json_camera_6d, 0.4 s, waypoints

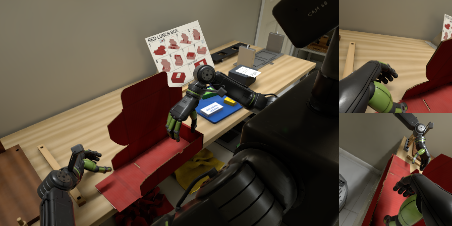R 55 75 903, 5 85 52, -79 35 -50, 60, tips 15 9 124, 21 84 126, 4 84 125, -13 84 122, -28 87 109. L -227 168 845, 62 20 76, 64 43 -64, 60, tips 15 -9 124, 21 -84 125, 4 -84 125, -13 -85 122, -28 -87 109. Base. Camera 1482, -3 -81 -58
{"right": {"position": [0.055, 0.075, 0.903], "rotation": [0.612, 0.389, -0.689, -0.790, 0.350, -0.503], "gripper": 0.060, "thumb": [0.015, 0.009, 0.124], "index": [0.021, 0.084, 0.126], "middle": [0.004, 0.084, 0.125], "ring": [-0.013, 0.084, 0.122], "little": [-0.028, 0.087, 0.109]}, "left": {"position": [-0.227, 0.168, 0.845], "rotation": [0.454, -0.880, -0.138, 0.638, 0.429, -0.640], "gripper": 0.060, "thumb": [0.015, -0.009, 0.124], "index": [0.021, -0.084, 0.125], "middle": [0.004, -0.084, 0.125], "ring": [-0.013, -0.085, 0.122], "little": [-0.028, -0.087, 0.109]}, "base": [0.000, 0.000, 0.000]}

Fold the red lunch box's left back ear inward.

{"right": {"position": [0.031, 0.130, 0.931], "rotation": [0.647, 0.409, -0.644, -0.762, 0.390, -0.518], "gripper": 0.060, "thumb": [0.014, 0.009, 0.124], "index": [0.021, 0.084, 0.126], "middle": [0.004, 0.084, 0.125], "ring": [-0.013, 0.084, 0.122], "little": [-0.028, 0.087, 0.109]}, "left": {"position": [-0.241, 0.150, 0.897], "rotation": [0.384, -0.898, -0.216, 0.644, 0.428, -0.633], "gripper": 0.060, "thumb": [0.015, -0.009, 0.124], "index": [0.021, -0.084, 0.125], "middle": [0.004, -0.084, 0.125], "ring": [-0.013, -0.085, 0.122], "little": [-0.028, -0.087, 0.109]}, "base": [0.000, 0.000, -0.001]}
